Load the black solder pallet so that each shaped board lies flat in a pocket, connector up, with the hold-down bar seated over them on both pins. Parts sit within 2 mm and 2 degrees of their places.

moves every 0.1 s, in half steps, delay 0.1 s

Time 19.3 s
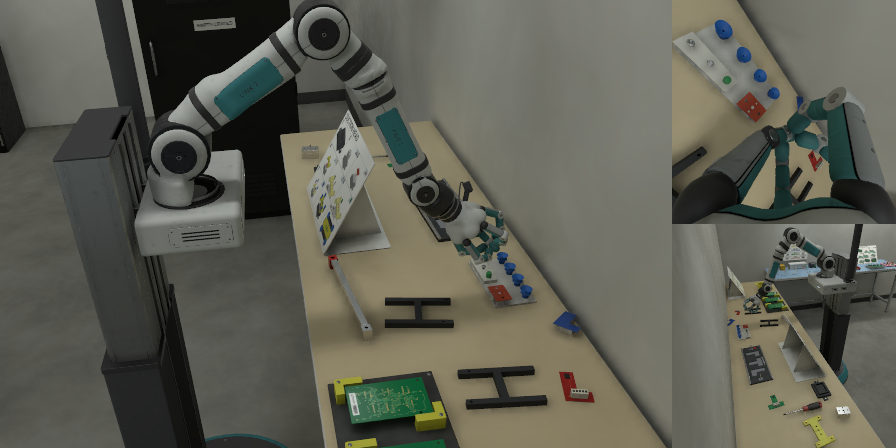C530 R586700575570570510516498401019t500507642i520494614m513518614r487518615l479494613e492567562

Rt500494504i504498497m502503497r498503497l497498497
Ri502499497m501502497r499502496l498499497
R506498494504506501500
R515502487511514506500
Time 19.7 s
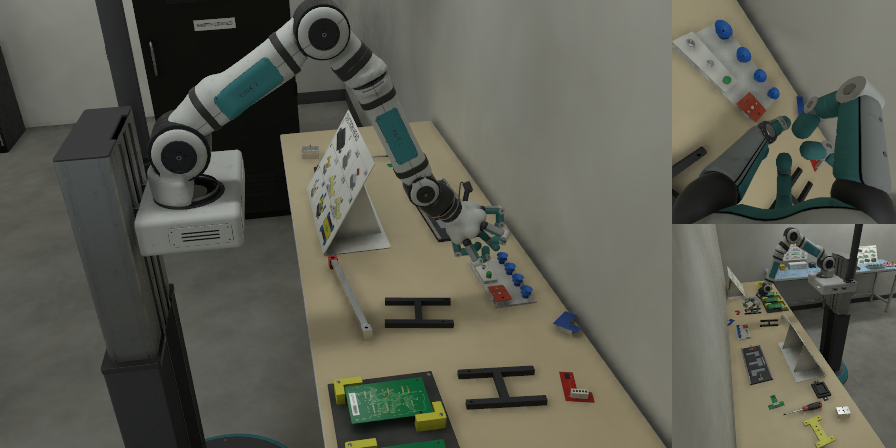C530 R586700575570570510515498401020t500500646i525492609m515522609r484522610l475492608e492567562

R530508476521526510500
R542516469530538512500
R555524461537548517500
R562530457541556518500
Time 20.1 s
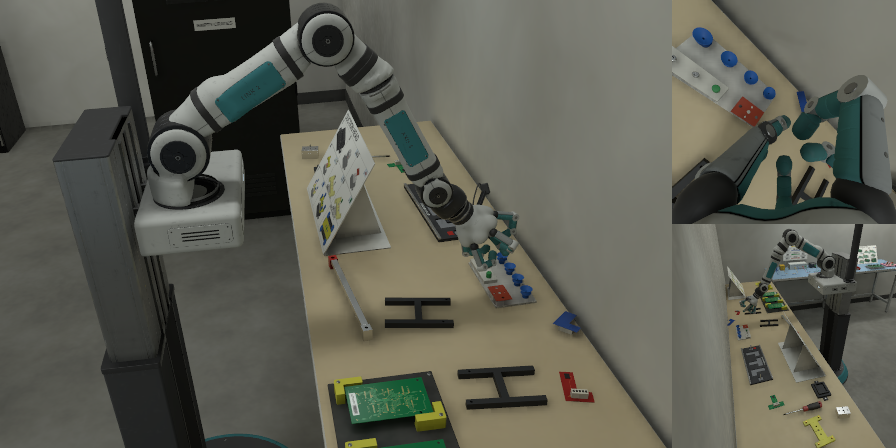C530 R594703570567574507492516402020t500500646i525492608m515522609r484522608l475492608e496573559

R565534454541560518500
R565538451540562517500
R563540453538560512500
R560542456535558510500
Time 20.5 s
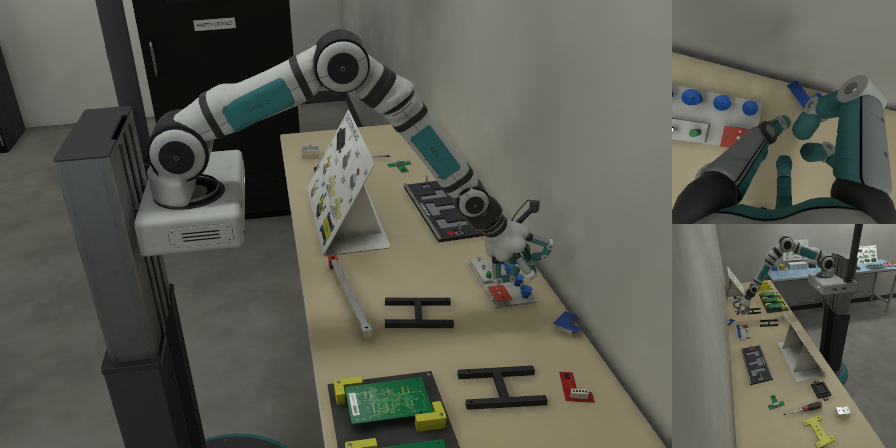C530 R608712560558581503448540424020t500500646i525492608m515522609r484522608l475492608e503588555

R553542460531552505500
R548542463528548503500
R542540469528542500500
R535536473527534498500
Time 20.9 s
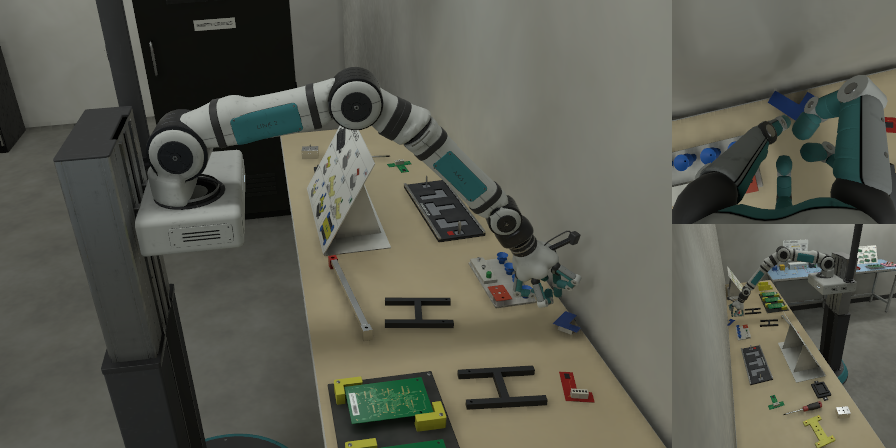C530 R620722552555584501423550460020t500500646i525492608m515522609r484522608l475492608e508605551

R527530479521526498500
R518526484518518498500
R513518490516510498500
R506512491511506500500
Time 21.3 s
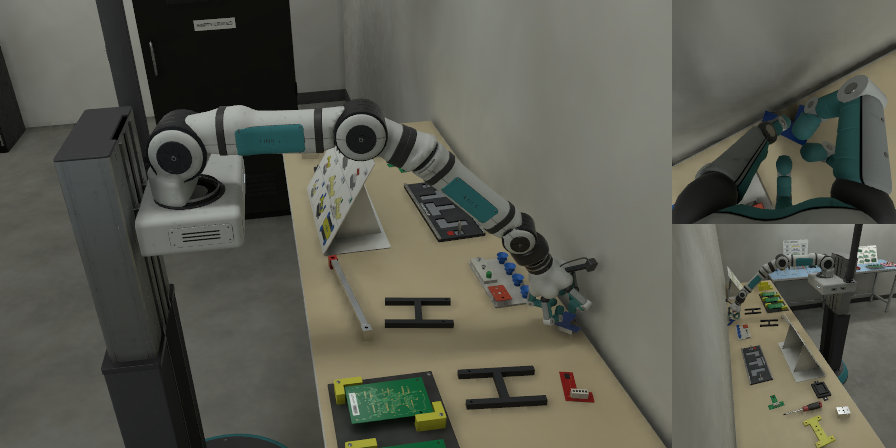C530 R626729548555583504418555483020t500500646i525492608m515522609r484522608l475492608e509616548

R503504494507502499500
hold
hold
R501510501499500499500
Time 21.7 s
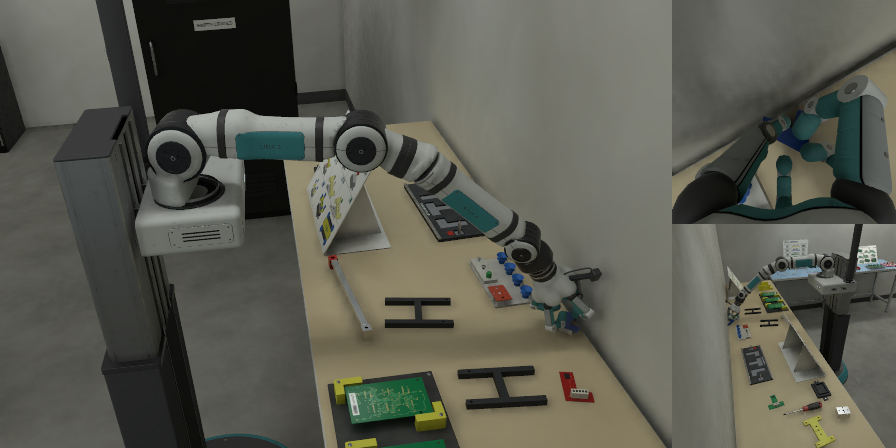C530 R627730547556583507418556487020t500500646i525492608m515522609r484522608l475492608e509618547

R506520503500500497500
R504524501500500497500
R501520499
R499514499
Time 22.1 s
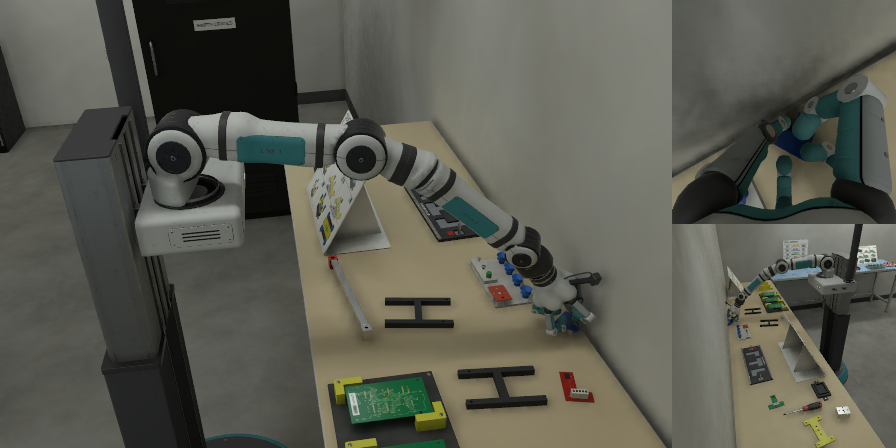C530 R628734548557582507419557487020t500500646i525492608m515522609r484522608l475492608e509625547

R497508500
R493502499500500500500
R487500496499500501500
R483498494499498504500
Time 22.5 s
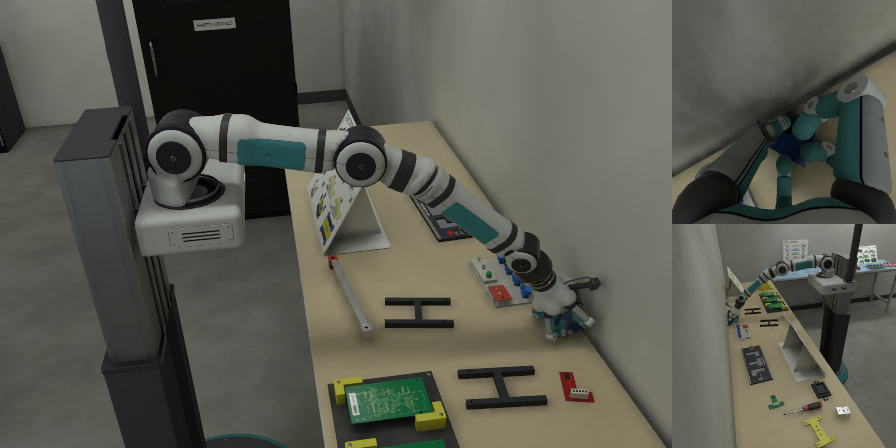C530 R628736548557582506419557486020t500500646i525492608m515522609r484522608l475492608e509625547

R476496493499498504500
R467496490497498506500
R460496489497496509500
R452498486497496511500
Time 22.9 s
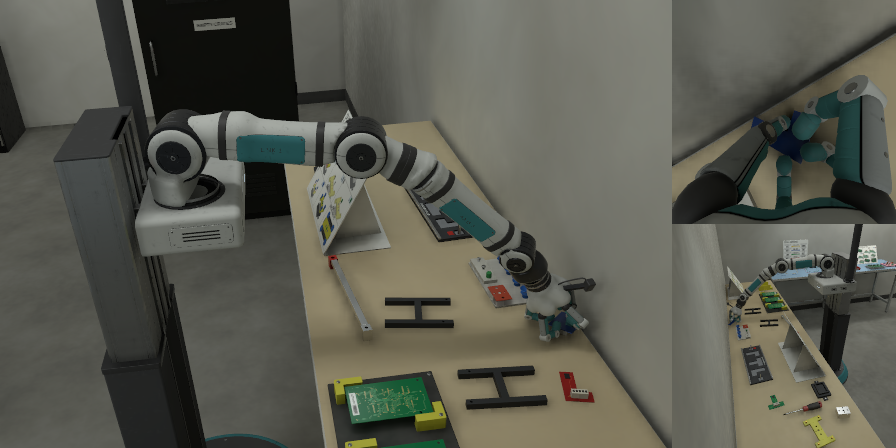C530 R622736546553584506417554484020t500500646i525492608m515522609r484522608l475492608e509618546

R446496483496496513500
R440496481494494514500
R438496478494494514500
R436498476496494516500
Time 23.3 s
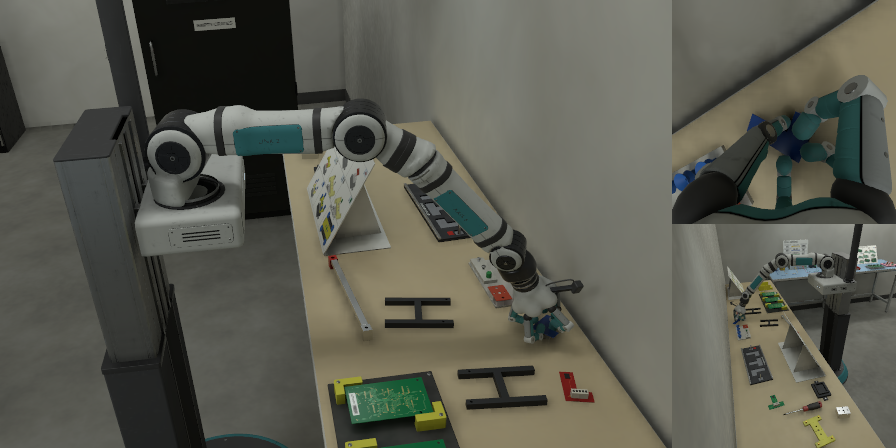C530 R610736543545589505413545479020t500500647i525492608m515522609r484522608l475492608e508608545

R438498478496494516500
R440498478497494514500
R442498479496494513500
R448498479496496513500
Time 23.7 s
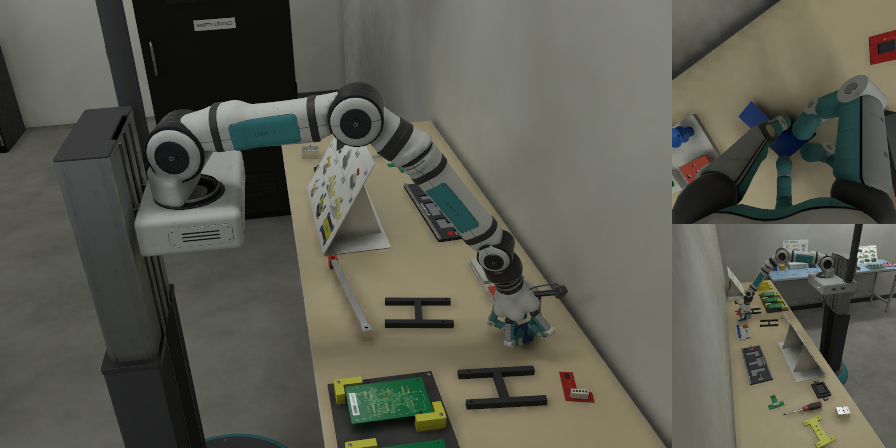C530 R597736538535593504410535474020t500500646i525492608m515522609r484522608l475492608e507601542

R453498482497496511500
R463498486499496510500
R469498489497496509500
R476496490
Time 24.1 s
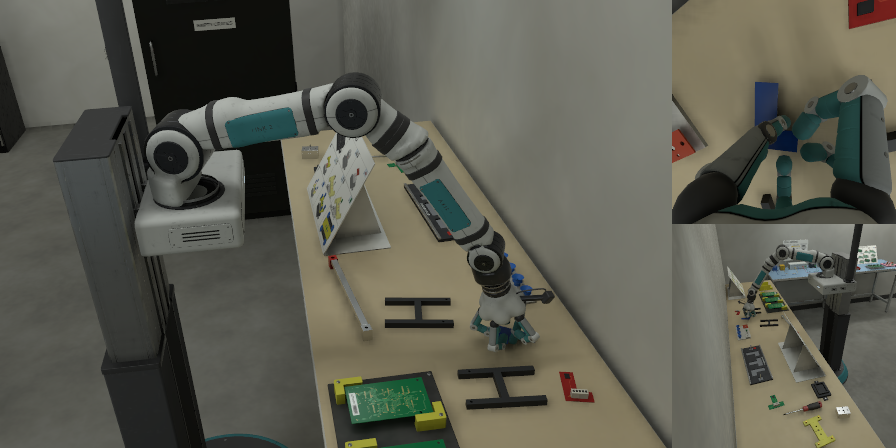C530 R588736535528596503409528471020t500500647i525492608m515522609r484522608l475492608e506597541

R484496493499500504500
R494494497501502504500
R504490499503504506500
R510482499506508511500
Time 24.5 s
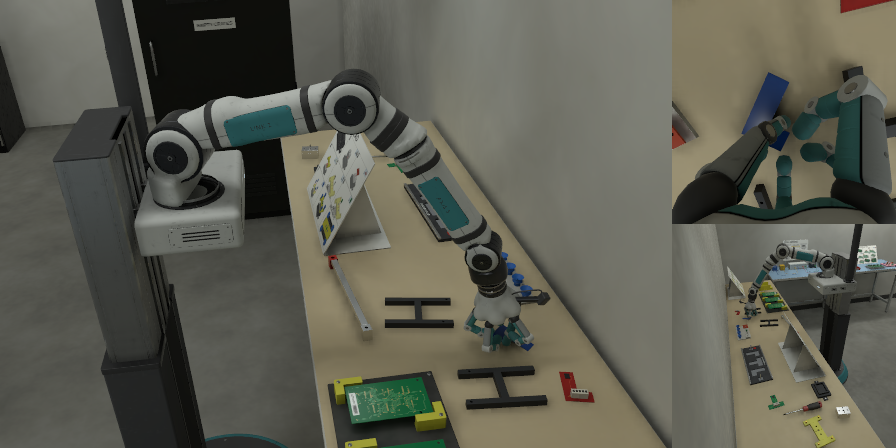C530 R586735534525597503408525471020t500500646i525492608m515522609r484522608l475492608e505596540

R516476496507514518500
R514476486510522527500
R510482473513528532500
R507492467512526534500
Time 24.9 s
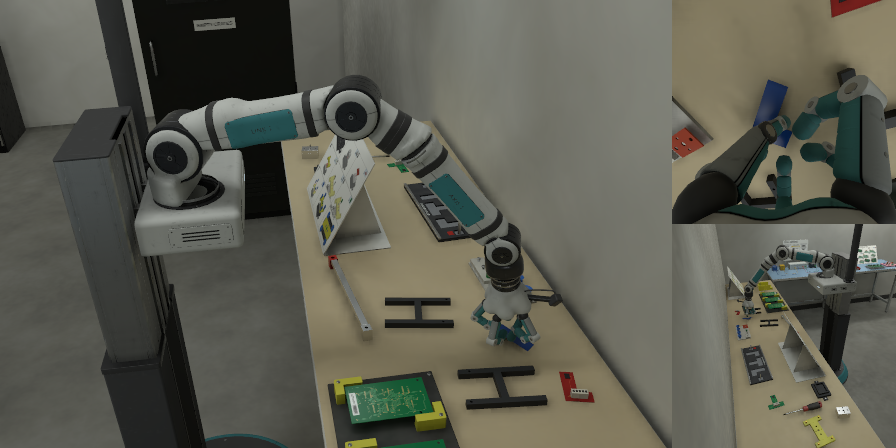C530 R588731532510599507402511485020t500500646i525492608m515522609r484522608l475492608e507603538

R504500467509520531500
R500504472507514527500
R498504479507512521500
R497502486504508513500
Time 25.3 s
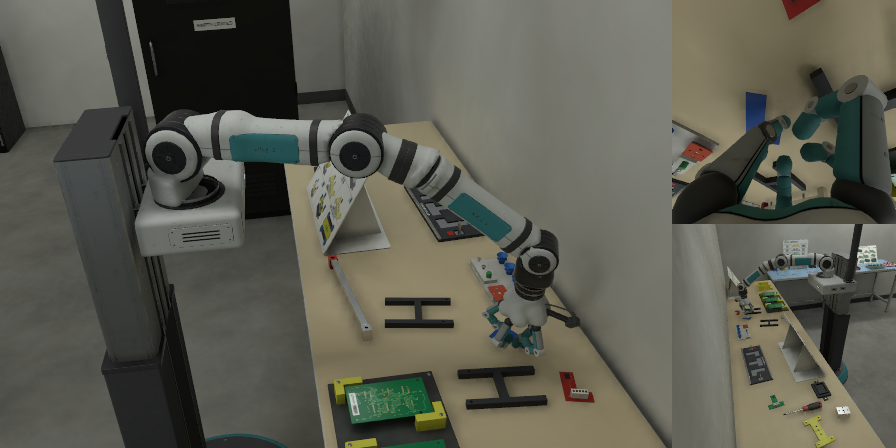C530 R589731525489599514401489499020t500500646i525492608m515522609r484522608l475492608e507623534

hold
hold
hold
hold
